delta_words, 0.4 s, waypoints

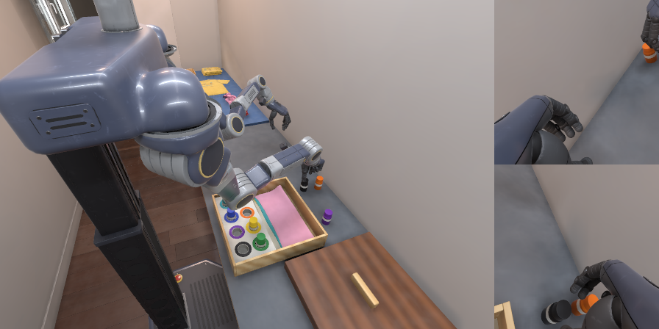R 250 655 741, -1 100 -1, 51 1 86, 44, tips 15 18 124, 23 77 125, 6 76 125, -10 40 66, -22 39 59. L 153 573 1010, 0 100 0, -100 0 6, 36, tips 15 -22 124, 21 -72 125, 4 -72 125, -13 -72 122, -27 -74 109. Base. Camera 750, 0 63 78, 100 1 0

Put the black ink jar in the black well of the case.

R down 35 away 4 tipright 1 close 1t500500500i500500500m500499500r500500499l500500500 L right 0 open 1t500500500i500500500m500500500r500500500l500500500
